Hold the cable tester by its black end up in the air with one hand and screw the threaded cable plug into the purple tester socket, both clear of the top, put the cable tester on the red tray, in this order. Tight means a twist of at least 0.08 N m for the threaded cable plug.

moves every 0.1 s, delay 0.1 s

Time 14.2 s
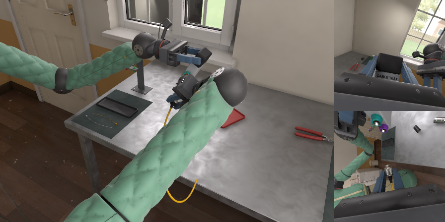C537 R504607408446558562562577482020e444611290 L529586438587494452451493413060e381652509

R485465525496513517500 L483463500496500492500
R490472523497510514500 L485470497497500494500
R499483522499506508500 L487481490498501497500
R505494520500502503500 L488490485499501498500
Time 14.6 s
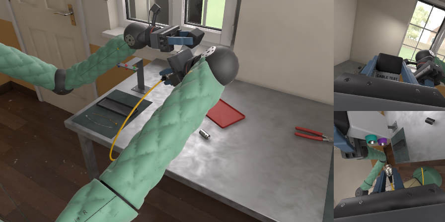C537 R500596419445549568541586471020e446609295 L523574436586484452450493413060e381654507

R504498512 L493496490499500499500
L497498495
R499498499
hold
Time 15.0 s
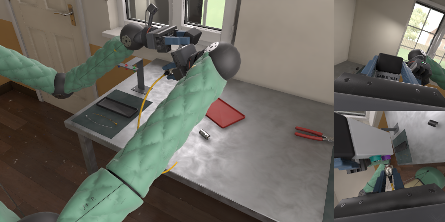C537 R502596422445549568541587471020e447608299 L522573434586483452450493413060e381656504

hold
hold
R498498499
R498497498 L499498498
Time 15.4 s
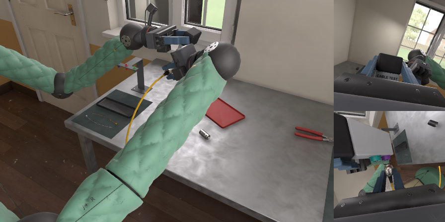C537 R501596422445549568541586471020e447608299 L521573434586483452450493413060e381656504

L498498498
hold
hold
hold
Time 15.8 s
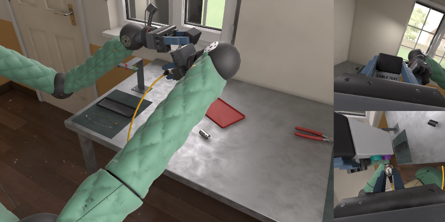C537 R501595422445549568541586471020e447608298 L521573434586483452450493413060e381656504

hold
hold
hold
hold
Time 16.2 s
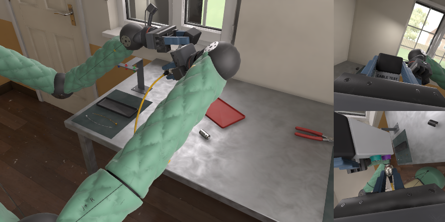C537 R501595422445549568541586471020e447608298 L521573434586483452450493413060e381656504

hold
hold
hold
hold
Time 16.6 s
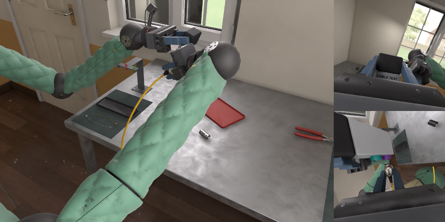C537 R501595422445549568541586471020e447608298 L521573434586483452450493413060e381656504

hold
hold
hold
hold
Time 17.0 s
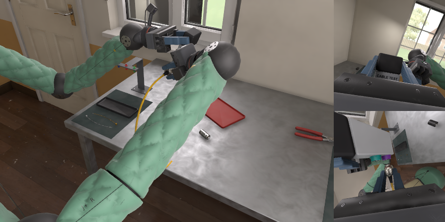C537 R501595422445549568541586471020e447608298 L521573434586483452450493413060e381656504

hold
hold
hold
hold
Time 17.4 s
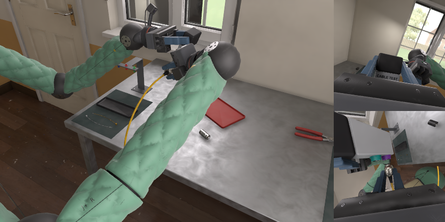C537 R501595422445549568541586471020e447608298 L521573434586483452450493413060e381656504

hold
hold
hold
hold
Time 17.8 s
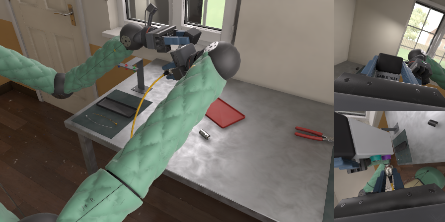C537 R501595422445549568541586471020e447608298 L521573434586483452450493413060e381656504

hold
hold
hold
hold
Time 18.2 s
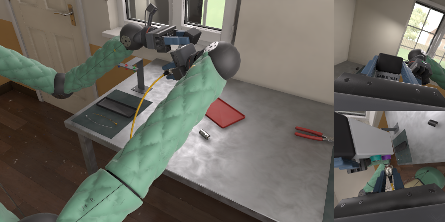C537 R501595422445549568541586471020e447608298 L521573434586483452450493413060e381656504

hold
hold
hold
hold
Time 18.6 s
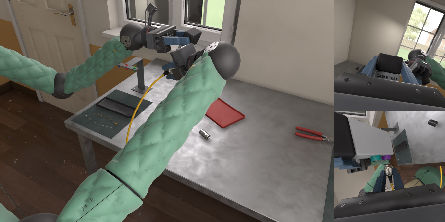C537 R501595422445549568541586471020e447608298 L521573434586483452450493413060e381656504

hold
hold
hold
hold
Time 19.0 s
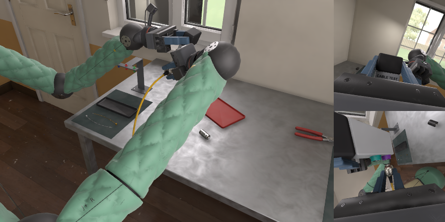C537 R501595422445549568541586471020e447608298 L521573434586483452450493413060e381656504

hold
hold
hold
hold
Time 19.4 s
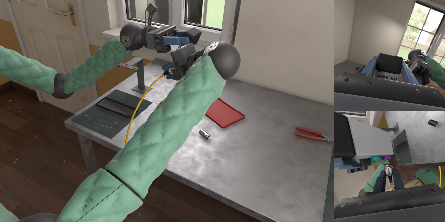C537 R501595422445549568541586471020e447608298 L521573434586483452450493413060e381656504

R498499500500501501500
R498500502499502501500
R499500504499502500500
R500499504
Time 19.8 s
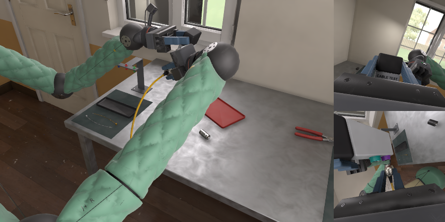C537 R501596423446549568539587469020e447608298 L521573434586483452450493413060e381656504

R500499504500501500500
R501499503
R501498503
R501498503
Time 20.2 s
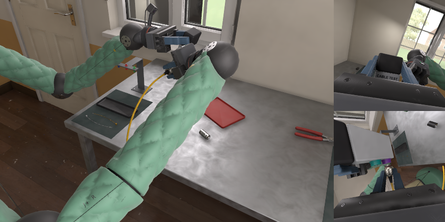C537 R502596425447549569539587469020e447608300 L521573434586483452450493413060e381656504

R501499503
R501499503
R498498499
hold
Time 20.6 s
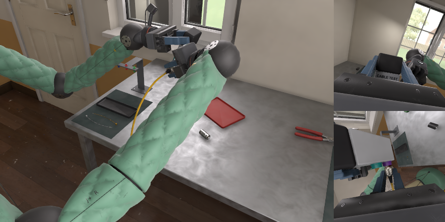C537 R503596426447549569539587469020e447608301 L521573434586483452450493414060e381656504

hold
L499498499
hold
hold
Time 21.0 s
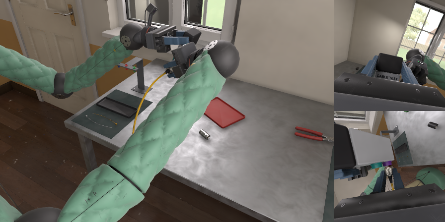C537 R502596425447549569539587468020e447608301 L521574434586483452450493414060e381656504

hold
hold
hold
hold
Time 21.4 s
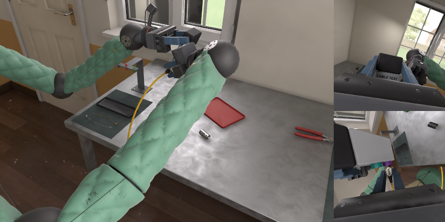C537 R503596425447549569539586468020e447608301 L521574434586483452450492414060e381656504

hold
hold
hold
hold
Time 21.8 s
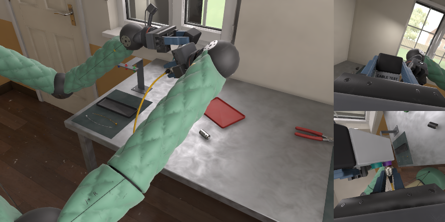C537 R503596425447549569539587468020e447608301 L521574434586483452450492414060e381656504

hold
hold
hold
hold
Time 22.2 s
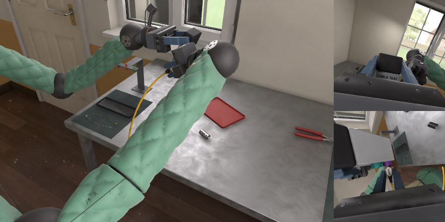C537 R503596425447549569539587469020e447608301 L521574434586483452450492414060e381656504

hold
hold
hold
hold
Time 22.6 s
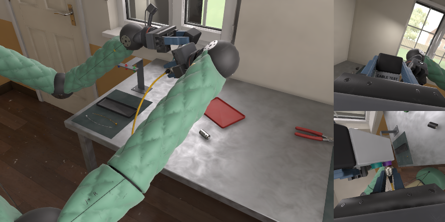C537 R503596425447549569539587469020e447608301 L521574434586483452450492414060e381656504

hold
hold
hold
hold
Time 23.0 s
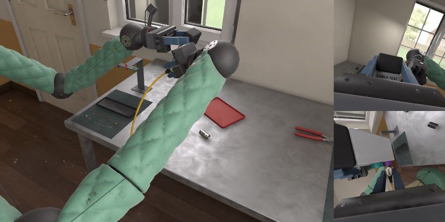C537 R503596425447549569539587469020e447608301 L521574434586483452450492414060e381656504

hold
hold
hold
hold
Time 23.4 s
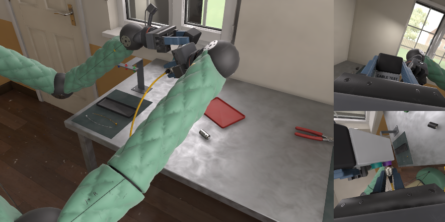C537 R503596425447549569539587469020e447608301 L521574434586483452450492414060e381656504

hold
hold
hold
R499498499502500504500
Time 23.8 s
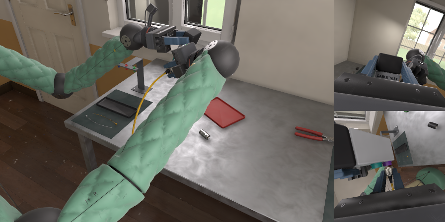C537 R503596425447549569539587469020e447608301 L521574434586483452450492414060e381656504

R500498500504501507500
R500499500506501511500
R499498500508501514500
R498498500508502515500
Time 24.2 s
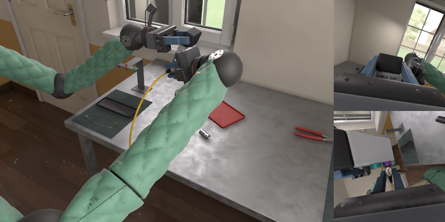C537 R503596426441533573524594477020e445614303 L521574434586483452451493413060e381656504

R498497499508502515500
R498497499508502516500
R499498499508501516500
R500498500508501515500
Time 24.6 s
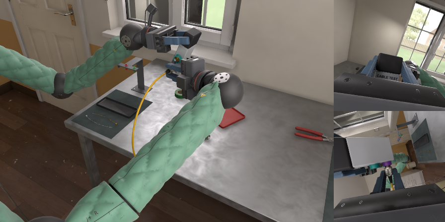C537 R503595426438512577504599488020e442621305 L521574434586483452450493413060e381656504

R499498500508502515500
R499498499508502515500
R499497499508502515500
R499498499508502515500
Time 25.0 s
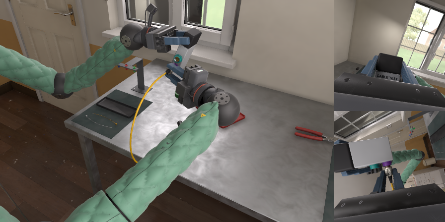C537 R503595426440484578478597503020e436633309 L521574434586483452450493413060e381656504

R499498499508501515500
R500498499508501515500
R500498499509502516500
R499498499509502516500
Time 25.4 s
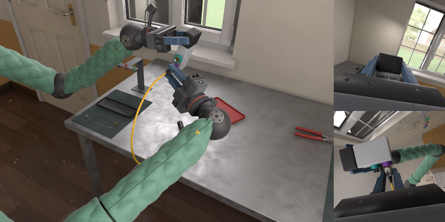C537 R503595426447463576459590515020e432640311 L521574434586483452451493413060e381656504

R499497499508501514500
R500498499506501512500
R500498498504501509500
R498498497502501505500
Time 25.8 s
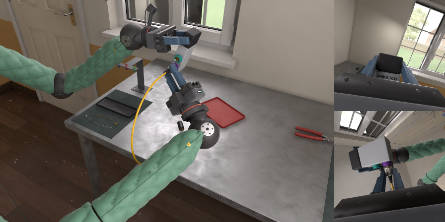C537 R503594426458444572441577526020e423651315 L521574434586483452450493413060e381656504

R497498497
R498498497
hold
hold
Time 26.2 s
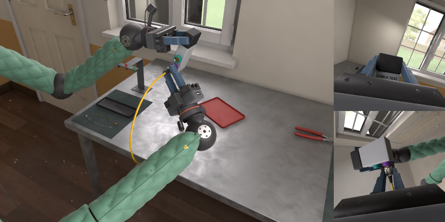C537 R503594425460443572440576526020e423652315 L521574434586483452450492414060e381656504

R499499499
R499499500501500499511
hold
R499498499500500500500
hold
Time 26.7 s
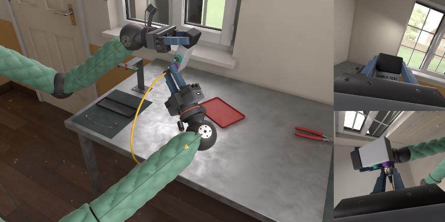C537 R503594426459443571441576527031e423652316 L521574434586483452450493413060e381656504

R498498498498500498500
R498499499491504491500
R499499500483508482500
R499499501476512473500
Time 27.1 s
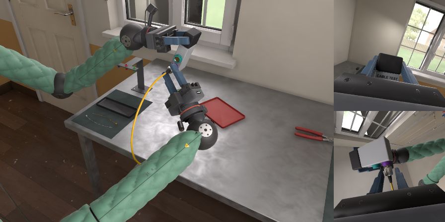C537 R503595426458449575445580524031e424650312 L521574434586483452450493413060e381656504

R499500501473516466500
R500501499474518461500e520456456
R501501499476519458500
R501501500479519457500
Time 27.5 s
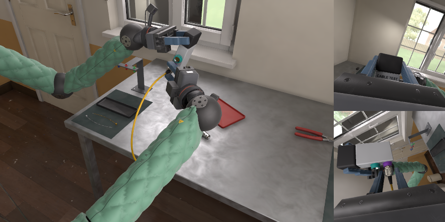C537 R503596427469507595500600492031e434628287 L521574434586483452450493413060e381656504

R501499499481516455500
R500499499479507454500 L499498500
R500499499476500455500
R500499499475497455500e515462498
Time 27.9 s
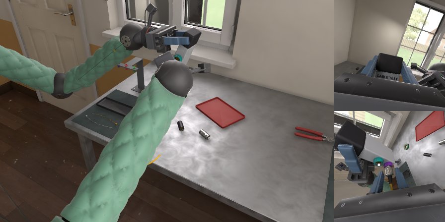C537 R504596426501542591551578464031e438614276 L521573433586483452450493413060e381656504

R500500499474496456500
R500499500474496456500 L498498500
R500497499475496457500
R499498499476496459500
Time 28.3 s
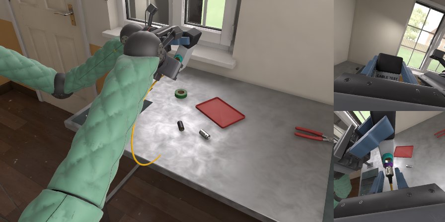C537 R505597426538562568587501450031e444594274 L521574434586483452450493413060e381656504

R500498499479497463500
R500498499482498469500
R499498499485498475469
R499498500492498485500
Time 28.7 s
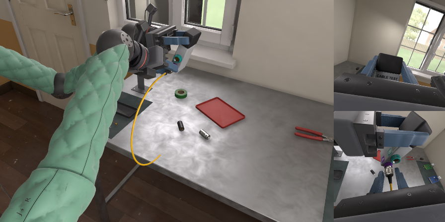C537 R505596426565554554576448461031e445590275 L521574434586483452450493413060e381656504

hold
hold
hold
hold
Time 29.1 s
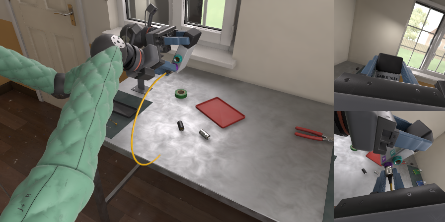C537 R505596426570549551569436466020e446589275 L521574434586483452450493413060e381656504

R498498499501501501500
R498498500504501508500e501499503
R498499500510502517500
R498499500516503528500
R498500500520503535500
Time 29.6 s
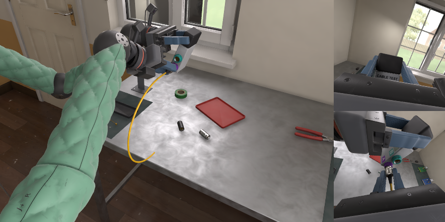C537 R505596426561556555579455459020e445591274 L521574434586482452450493413060e381656504

R498499500522504538500
R498499500522505539500
R498499500522505538500
R498499500522505539500
